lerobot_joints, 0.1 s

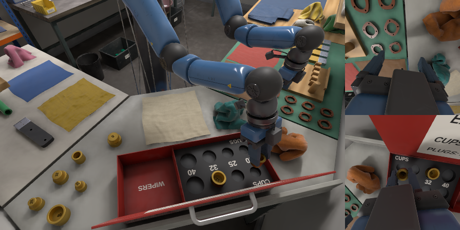R joints 1 44 68 -3 -91 7, 750 -234 146, 37 -5 -93, -15 -99 0, 30. L joints -12 39 74 0 -113 12, 630 101 105, 0 0 -100, 0 -100 0, 94. Torso joints 615. Base. Camera 782 -570 625, -50 40 -77, 64 77 -2
{"right_j1.pos": 0.7, "right_j2.pos": 44.4, "right_j3.pos": 68.2, "right_j4.pos": -2.7, "right_j5.pos": -91.0, "right_j6.pos": 7.3, "right_grip.pos": 32, "left_j1.pos": -11.9, "left_j2.pos": 38.6, "left_j3.pos": 74.5, "left_j4.pos": 0.0, "left_j5.pos": -113.1, "left_j6.pos": 11.8, "left_grip.pos": 100, "t1.pos": 615.1, "forward.pos": 0.0, "left.pos": 0.0, "turn_left.pos": 0.0}

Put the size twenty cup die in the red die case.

{"right_j1.pos": -0.2, "right_j2.pos": 45.5, "right_j3.pos": 63.2, "right_j4.pos": -2.9, "right_j5.pos": -86.7, "right_j6.pos": 7.5, "right_grip.pos": 0, "left_j1.pos": -11.9, "left_j2.pos": 38.6, "left_j3.pos": 74.5, "left_j4.pos": 0.0, "left_j5.pos": -113.1, "left_j6.pos": 11.9, "left_grip.pos": 100, "t1.pos": 615.1, "forward.pos": 0.0, "left.pos": -0.1, "turn_left.pos": 0.0}
